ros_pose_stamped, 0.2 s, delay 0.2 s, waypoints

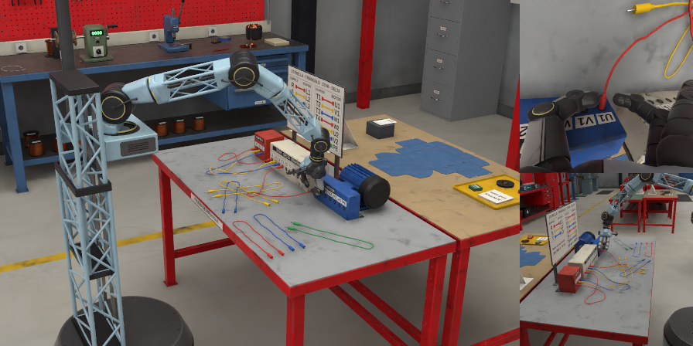R 836 -183 61, 7 34 -94, -10 94 34, 20, tips 0 -23 158, 30 124 158, 0 21 160, -30 122 160. Camera -655 -2411 1222, 45 81 -38, 87 -49 0
pose: {position: {x: 0.8358, y: -0.1831, z: 0.0608}, orientation: {x: -0.041, y: 0.983, z: 0.173, w: 0.043}}
gripper: {position: 0.0203}
thumb: {thumb_x: 0.0000, thumb_y: -0.0230, thumb_z: 0.1576}
index: {index_x: 0.0303, index_y: 0.1241, index_z: 0.1576}
middle: {middle_x: 0.0000, middle_y: 0.0205, middle_z: 0.1599}
ring: {ring_x: -0.0303, ring_y: 0.1216, ring_z: 0.1598}

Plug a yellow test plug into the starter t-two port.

pose: {position: {x: 0.8091, y: -0.1813, z: 0.0852}, orientation: {x: -0.040, y: 0.983, z: 0.173, w: 0.043}}
gripper: {position: 0.0207}
thumb: {thumb_x: 0.0000, thumb_y: -0.0233, thumb_z: 0.1581}
index: {index_x: 0.0303, index_y: 0.1242, index_z: 0.1578}
middle: {middle_x: 0.0000, middle_y: 0.0210, middle_z: 0.1599}
ring: {ring_x: -0.0303, ring_y: 0.1260, ring_z: 0.1555}
